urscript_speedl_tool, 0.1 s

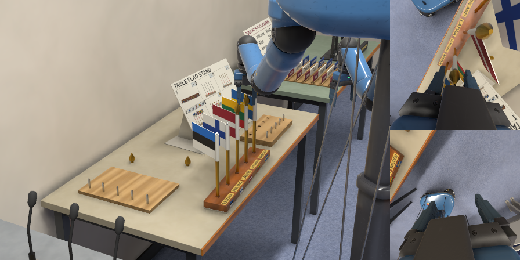R 589 832 2181, 0 100 0, 89 0 45, 94. L 195 806 2116, 2 100 -2, -99 2 11, 46. Base. Camera 1865, 0 40 92, 100 1 0

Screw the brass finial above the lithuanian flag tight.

speedl(in_tool([0.000, 0.000, 0.000, 0.00, 0.00, 0.00]), a=5) # right
rq_move(0) # right
speedl(in_tool([0.000, 0.000, 0.000, 0.00, 0.00, 0.00]), a=5) # left
rq_move(238) # left
set_base([0.000, 0.000, 0.00])
